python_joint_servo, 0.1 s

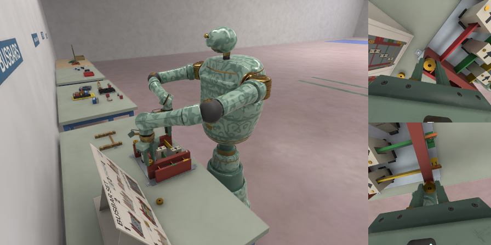R joints 84 36 -99 121 -135 98 55, 360 -121 953, 0 0 -100, 3 -100 0, 28. L joints 90 15 -104 65 -114 89 -39, 557 99 954, 0 0 -100, -90 -44 0, 28. Torso joints 388. Base. Camera 785 874 1532, -43 -79 -43, -88 48 -2
right.servo_j([1.466, 0.630, -1.731, 2.107, -2.364, 1.703, 0.962])
right.gripper.move(0.028)
left.servo_j([1.578, 0.260, -1.811, 1.141, -1.989, 1.557, -0.689])
left.gripper.move(0.028)
torso.move(0.388)
base.move(0.000, 0.000, 0.000)

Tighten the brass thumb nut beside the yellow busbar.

right.servo_j([1.392, 0.637, -1.647, 2.109, -2.432, 1.789, 1.379])
right.gripper.move(0.018)
left.servo_j([1.599, 0.256, -1.854, 1.148, -1.943, 1.524, -1.144])
left.gripper.move(0.018)
